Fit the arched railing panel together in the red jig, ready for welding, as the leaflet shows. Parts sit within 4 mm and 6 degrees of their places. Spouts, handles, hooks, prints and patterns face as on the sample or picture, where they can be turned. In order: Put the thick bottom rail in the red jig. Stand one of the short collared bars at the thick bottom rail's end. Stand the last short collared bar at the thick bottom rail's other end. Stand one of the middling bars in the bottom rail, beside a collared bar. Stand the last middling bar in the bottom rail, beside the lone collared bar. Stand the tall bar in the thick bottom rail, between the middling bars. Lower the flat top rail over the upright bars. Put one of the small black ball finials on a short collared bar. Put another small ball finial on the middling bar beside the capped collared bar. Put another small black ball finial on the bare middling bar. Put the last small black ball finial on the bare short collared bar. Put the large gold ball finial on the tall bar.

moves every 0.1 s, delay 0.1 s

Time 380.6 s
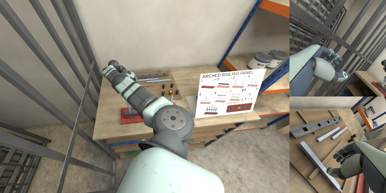C551 R477651409503600500598497522026t512520605i517559605m503559605r490559602e475587339 L472641171507499600599515493029t512481604i518440606m503440605r489440602e498583117 E436552

R500520499
R500520500501500501500
R501516500
R501511500t500502500i500499500m500498500r500498500
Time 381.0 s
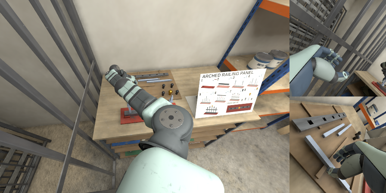C551 R476660409503600501598497522026t512520605i517559605m503559605r490559602e478594339 L472641171507499600599515493029t512481604i518440606m503440605r489440602e498583117 E436552

R501507500t500505500i500495500m500495500r500495500
R501504499t500505500m500495500r500495500
Rt500505500i500495500m500495500r500495500
Rt500505500i500495500m500495500r500495500
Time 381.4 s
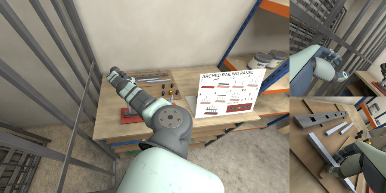C551 R476663409502600501598498522019t513523605i517554605m503554605r490555602e479596339 L472641171507499600599515493029t512481604i518440606m503440605r489440602e498583117 E436552

Rt500505500i500495500m500495500r500495500
Rt500506500i500495500m500495500r500495500
Rt500507500i500495500m500494500r500495500
Rt500507500i501500500m500494500r500495500
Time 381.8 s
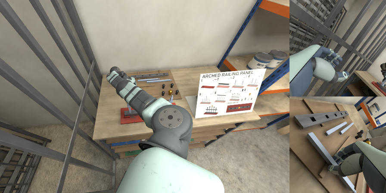C551 R476663409502600501598498522010t513526605i517550606m503549606r490549602e479596339 L472641171507499600599515493029t512481604i518440606m503440605r489440602e498584117 E436552

Rt500505498i500498499m500499499r500494500
Rt501510496i500495498m500498498
R501501500t501515494i499491497m501497497
R501498500t501518494i499490497m501496498r500498499
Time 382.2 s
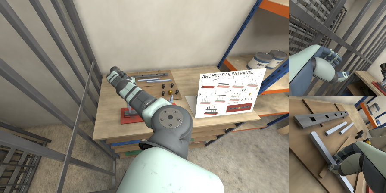C551 R476663409502600501598498522008t513527605i518549605m503547605r489544603e479596339 L472641171507499600599515493029t512481604i518440606m503440605r489440602e498584117 E436552

R502494500r500497499
R502486499500500499500e497495500
R503480498499499499500i500490496
R507473497497497497500t500516494
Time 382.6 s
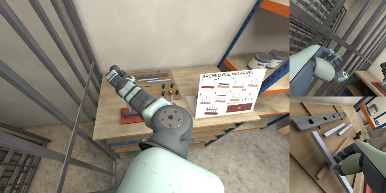C551 R477659409503600501597497522007t513529605i517549606m504547605r489544603e478595338 L472641171507499600599515493029t512481604i518440606m503440605r489440602e498583116 E436552

R513467496495495494500
R518464494492493492500
R523464491490492490500
R526464489489491489500
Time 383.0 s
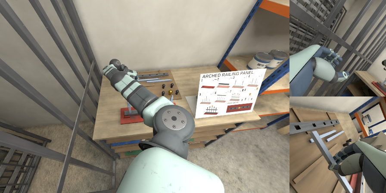C551 R483645407513599491595490531007t513528605i517549606m504547605r489544603e475585339 L472641171507499600599515493029t512481604i518440606m503440605r489440602e498583117 E436552

R526464487489490488500
R526465484489490488500
R526467482490490488500e497457494
R525470481490490488500t499516494r501497498e496460490
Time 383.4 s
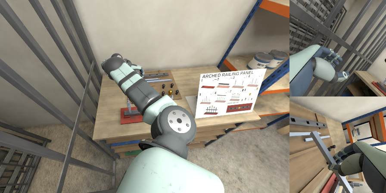C551 R495630400532592478586481547007t513528605i517549606m504547605r489544603e473567339 L472641171507499600599515493029t512481604i518440606m503440605r489440602e498583117 E436552

R524472479489490487500e498467488
R524474477489490487500
R523476477490491488500
R522478476490491488500
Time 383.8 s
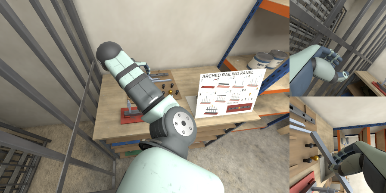C551 R506618391553580470573475563007t513528605i517549605m504547605r489543602e473551334 L472641171507499600599515493029t512481604i518440606m503440605r489440602e498583117 E436552

R522481475489490488500
R521483474489490488500
R520485474490490488500
R518489474490490488500
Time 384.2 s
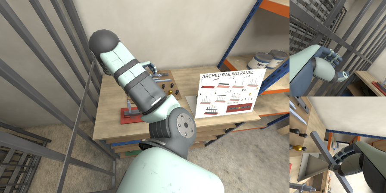C551 R516609380570563468558475577007t513528605i517549605m504547605r489543602e473540329 L472641171507499600599515493029t512481604i518440606m503440605r489440602e498583117 E436552

R516492473490490488500
R515495474489490488500
R514498475489490488500
R513503475490490488500
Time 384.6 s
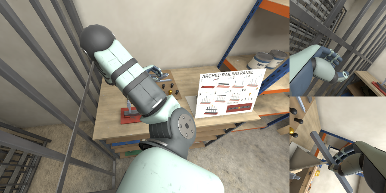C551 R523606368585544472540480589007t513528605i517549605m504547605r489543602e471535323 L472641171507499600599515493029t512481604i518440606m503440605r489440602e498583117 E436552

R511506476490489489500
R508510478489489489500
R506515479489489489500
R504519481490489490500t498516495m500497499
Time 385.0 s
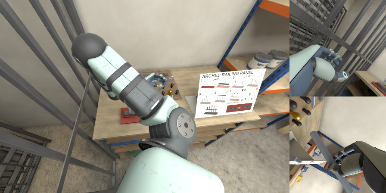C551 R528609359595524482521490597007t513528605i517549605m504547605r490543602e466539320 L472641171507499600599515493029t512481604i518440606m503440605r489440602e498583117 E436552

R502523484490489490500
R499529488489488491500
R496533491489488492500
R495533494491489493500
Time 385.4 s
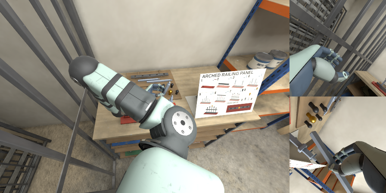C551 R528619353600508498502504600007t513528605i517549605m504547605r489543602e458553317 L472641171507499600599515493029t512481604i518440606m503440605r489440602e498583117 E436552

R495531497493490494500
R496523498495493496500e490529485
R497515499496496497500e492519485
R499507500498498499500
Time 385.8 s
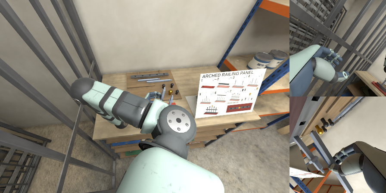C551 R525631352599499510490514598007t513528605i517549605m504547605r489543602e452569312 L472641171507499600599515493029t512481604i518440606m503440605r489440602e498583117 E436552

hold
hold
hold
hold
hold
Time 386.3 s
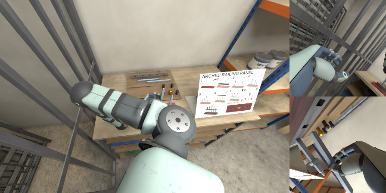C551 R525632352599499511489515598007t513528605i517549605m504547605r489543602e451571310 L472641171507499600599515493029t512481604i518440606m503440605r489440602e498584117 E436552

R500501499498499500500
R500503499496498500500
R500504499496498500500t497516494
R500504499496499500500
R500503499
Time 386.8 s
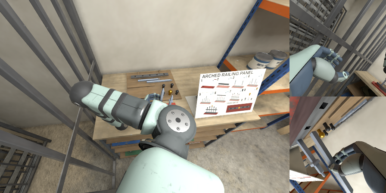C551 R525634352599500514487519597007t513528605i517549605m504547605r489543602e451571310 L472641171507499600599515493029t512481604i518440606m503440605r489440602e498584117 E436552

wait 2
R501499500
hold
R501500500
R501501500
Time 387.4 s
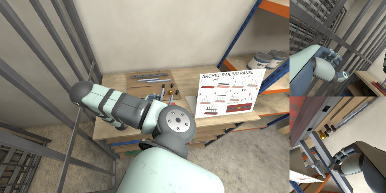C551 R524634352599500514487522597007t513528605i517549605m504547605r489544602e451571310 L472641171507499600599515493029t512481604i518440606m503440605r489440602e498584117 E436552

R501502500500499500500
R501503500
R501504500501500500500
R501505500
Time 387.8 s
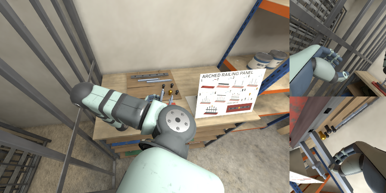C551 R524636352599500515486521597007t513528605i517549605m504547605r489544602e451572310 L472641171507499600599515493029t512481604i518440606m503440605r489440602e498584117 E436552

R501505500
R501505500
R501505500
R501505500
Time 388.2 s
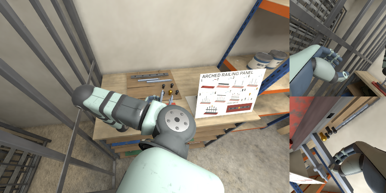C551 R524638352599500514486521597007t513528605i517549605m504547605r489544602e451575310 L472641171507499600599515493029t512481604i518440606m503440605r489440602e498584117 E436552

R501505500
R501505501
R501505501
R501505500
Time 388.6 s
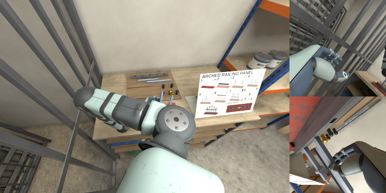C551 R524640352599500514486521597007t513528605i517549605m504547605r489544602e451577310 L472641171507499600599515493029t512481604i518440606m503440605r489440602e498584117 E436552

R501505500
R501505500
R501505500
R501505500
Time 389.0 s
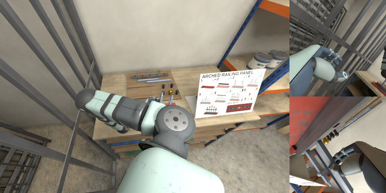C551 R525643352599500514486521597007t513528605i517549605m504547605r489544602e451580310 L472641171507499600599515493029t512481604i518440606m503440605r489440602e498584117 E436552

R501504500
R501503500
hold
hold
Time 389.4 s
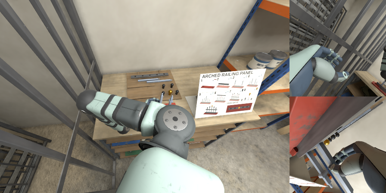C551 R525644352599499514486520597007t512528605i517549605m504547605r489544602e452581310 L472641171507499600599515493029t512481604i518440606m503440605r489440602e498584117 E436552

hold
R501500501
R500499500
R500498500
R501497500
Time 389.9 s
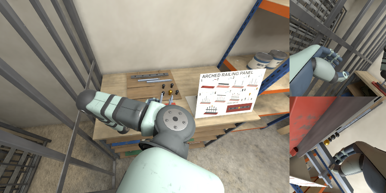C551 R524644352599500514486521597007t512528605i517549605m504547605r489544602e451581310 L472641171507499600599515493029t512481604i518440606m503440605r489440602e498584117 E436552

R501497500r501496498
R500497500
hold
R501499500499500499500
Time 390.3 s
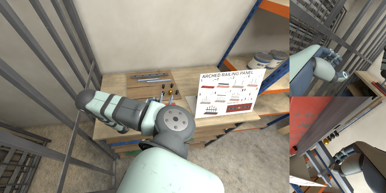C551 R524643352599500514486521597007t512528605i517549605m504547605r490544602e451580310 L472641171507499600599515493029t512481604i518440606m503440605r489440602e498584117 E436552

hold
R501500501500500500500
hold
R501499500
R501498500
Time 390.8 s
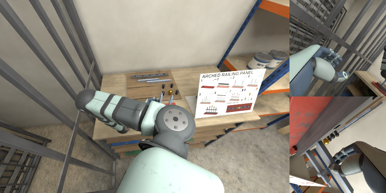C551 R524643352599499514486521597007t512528605i517549605m504547605r490544602e451580310 L472641171507499600599515493029t512481604i518440606m503440605r489440602e498584117 E436552

R501497501
R502496501500500501500
hold
R502498500
